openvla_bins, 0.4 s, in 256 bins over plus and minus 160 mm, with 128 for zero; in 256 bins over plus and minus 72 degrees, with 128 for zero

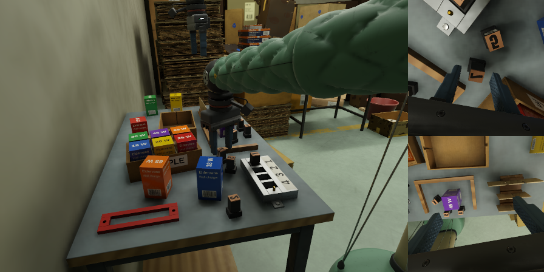R -20 -314 859, 5 91 41, -31 -38 87, 110. L 52 33 688, 5 91 41, -80 28 -53, 46. Camera 372, -5 -91 -41

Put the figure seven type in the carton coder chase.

128 128 128 128 128 128 255 129 140 134 128 128 128 106
